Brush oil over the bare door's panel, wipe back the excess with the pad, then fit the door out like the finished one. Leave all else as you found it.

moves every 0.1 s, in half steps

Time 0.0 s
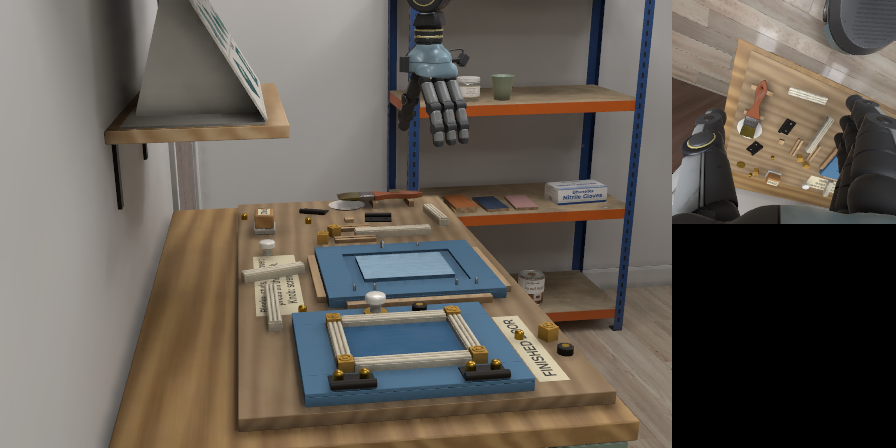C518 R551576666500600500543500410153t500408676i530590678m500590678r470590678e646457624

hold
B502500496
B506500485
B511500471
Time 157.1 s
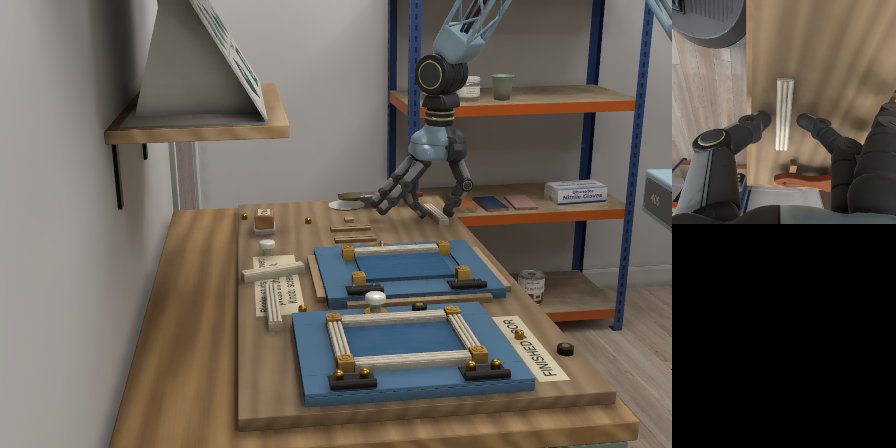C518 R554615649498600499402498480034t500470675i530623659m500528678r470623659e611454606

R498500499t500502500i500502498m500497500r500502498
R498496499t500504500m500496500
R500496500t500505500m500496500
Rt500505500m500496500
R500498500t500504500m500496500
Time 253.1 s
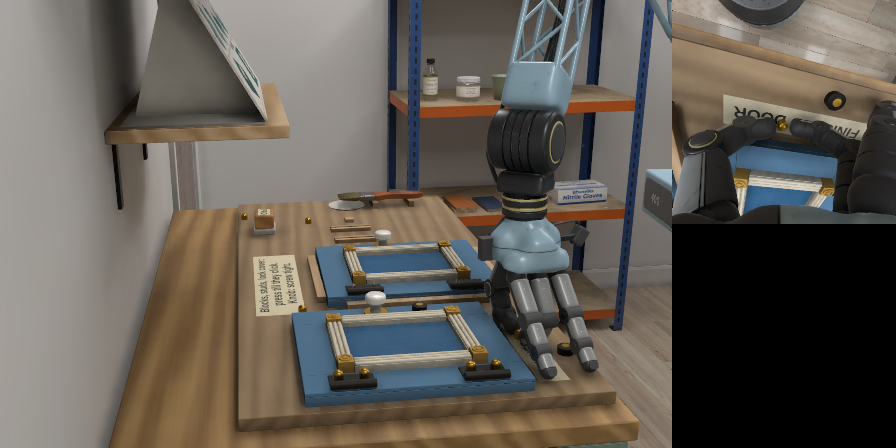C518 R565621503501600496529496404016t500478656i530619662m500517658r470622660e602455557

R499502502r500505496
Rt500498502
R500500500t500500502i500506495m500499501r500502498
R500494500t500504501m500495500
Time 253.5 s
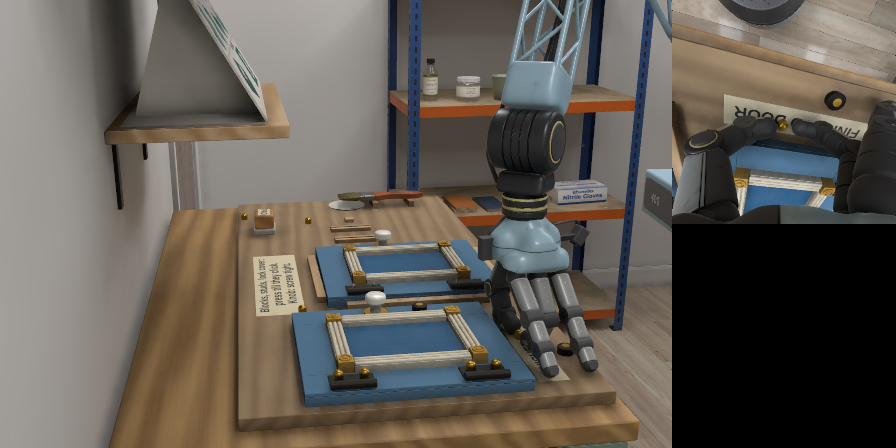C518 R565620503501600496529496404018t500479657i530621661m500520660r470625657e603455557

R500490500m500495500
R500492500t500505500m500495500
R500496500t500504500m500495500
Rm500495500
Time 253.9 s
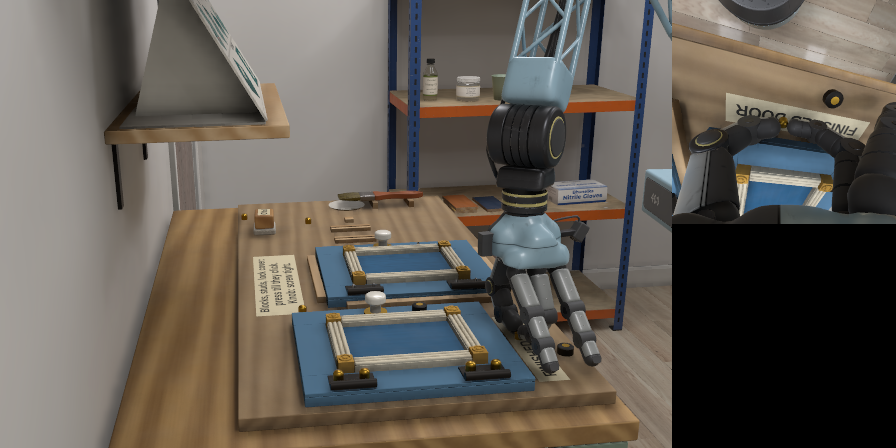C518 R565619503501600496529496404007t500484658i530624657m500514660r470625657e604454558

Rt500503500m500495500
Rt500500499m500498499r500499501
Ri500497502m500498498r500495504
Ri500496504r500494505
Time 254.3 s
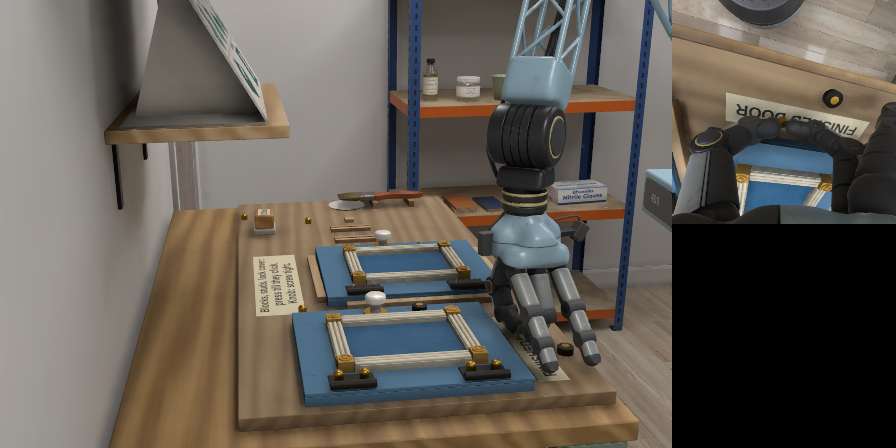C518 R565619503501600496529496404005t500484658i530622659m500512660r470622659e604454558

Rt500502499i500496504m500497499r500494505
Ri500494505r500493505
Ri500497503m500498500r500494504
R499496502
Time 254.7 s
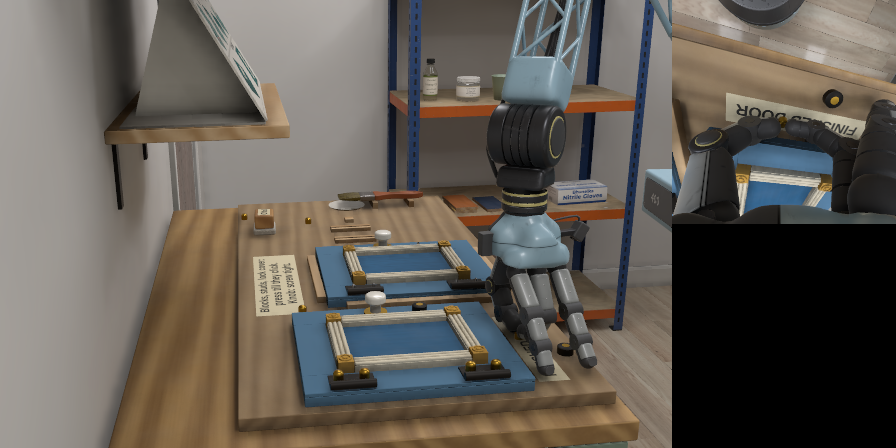C518 R565619503501600496529496404005t500484658i530616664m500512660r470614665e604454558

R499492504500498500500
R495482513500490500500
R490472528500480500500
R480468548500468500500
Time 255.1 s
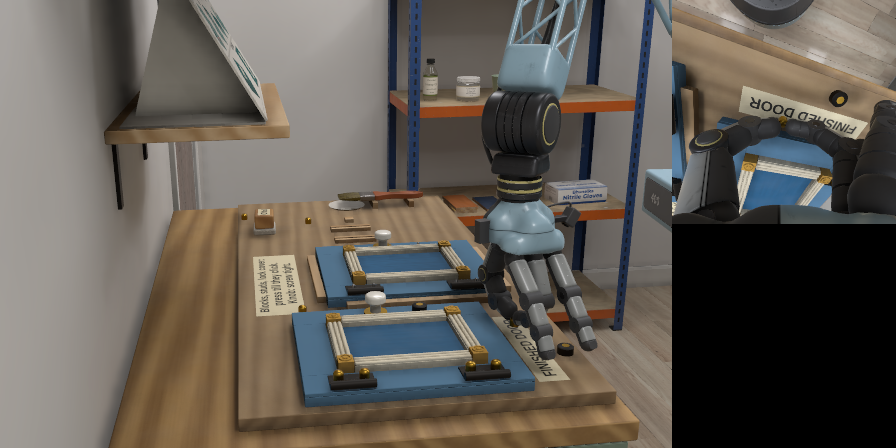C518 R564614508501600496539496408005t500484658i530618663m500512660r470613665e606452562

R475468563500458500500
R471472572500452500500
R472478577501448498500
R469484578500444500500
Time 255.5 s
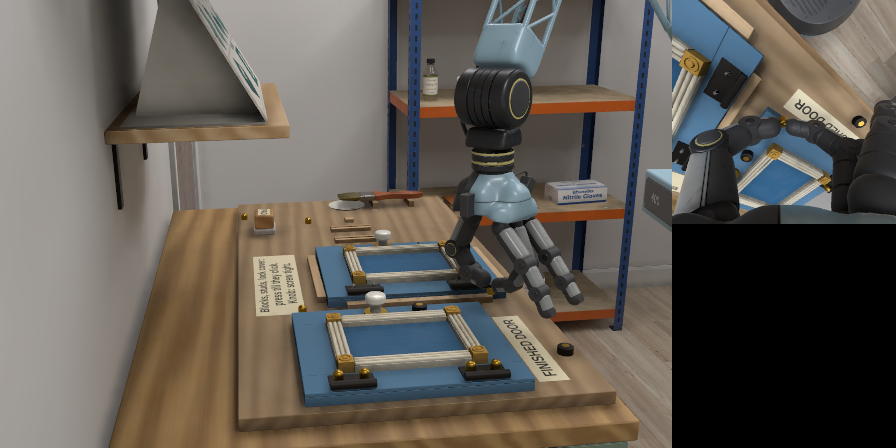C518 R558609524503600497570496429005t500484658i530618663m500512660r470613665e607451577

R464490585500440500500
R464496591500438500500
R469504578500448500500
R479510556502462501500
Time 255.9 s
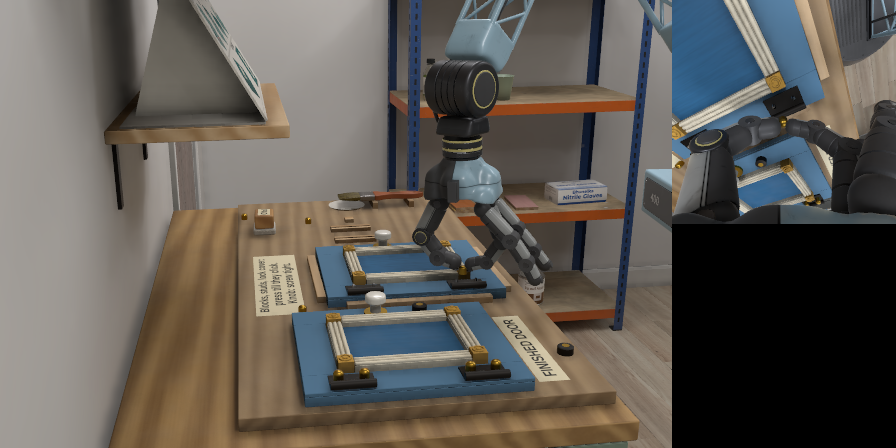C518 R551609541504600498593495464005t500484658i530618663m500512660r470613665e607453593

R490510528502478501500
R496508511502490501500
R499504504
R500502500
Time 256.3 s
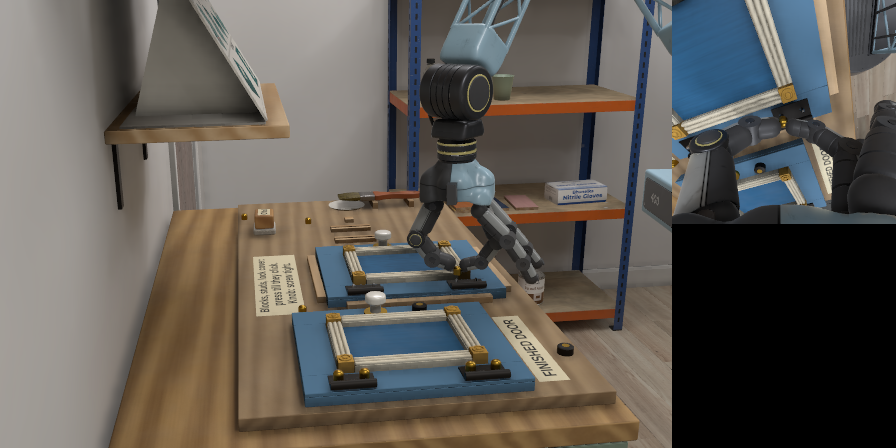C518 R550610544504600499596496471005t500484658i530618663m500512660r470613665e605455596

hold
hold
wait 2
R499500497t500501500i500499500m500497498r500499501
R499502497
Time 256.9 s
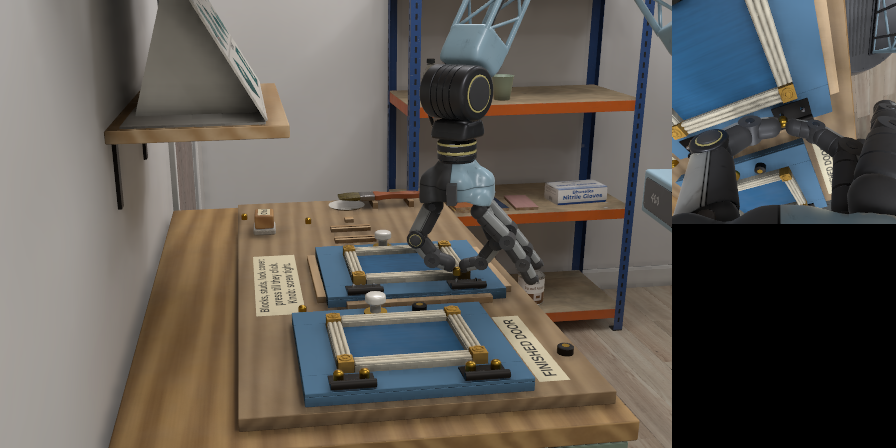C518 R550610543504600499596496471005t500484658i530617663m500512660r470613666e605455595

R499504497i500498501
R498506499t500502499i500496503
R498508499
R501508498
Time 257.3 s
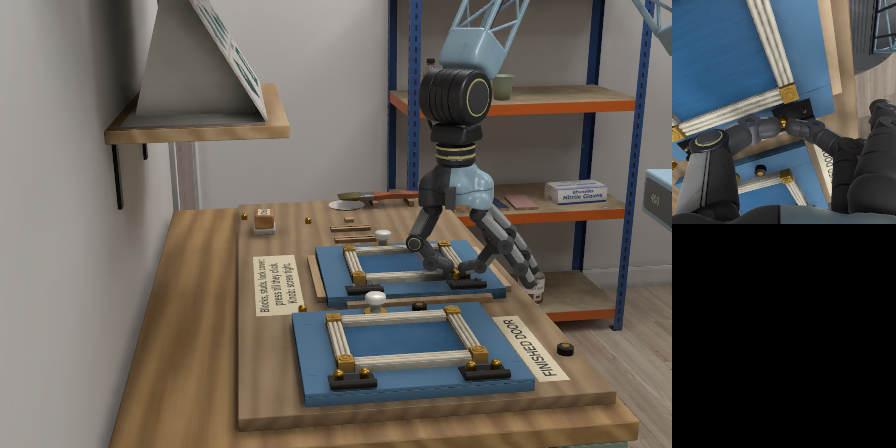C518 R549612543504600499596496471005t500484658i530613666m500512660r470613666e604456595

R501508498
hold
hold
hold
